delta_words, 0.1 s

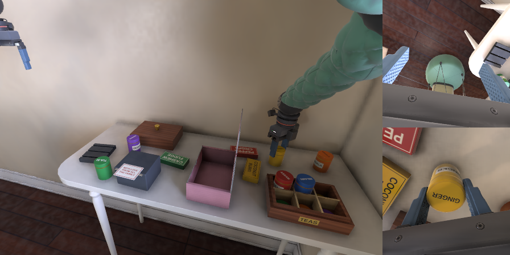R 352 446 635, 0 100 0, 87 0 50, 51. L -684 154 764, 0 100 0, 100 0 1, 110. Base. Camera 505, 1 47 88, 100 -1 0

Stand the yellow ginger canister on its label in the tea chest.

R up 5 close 9 L right 0 B500500500
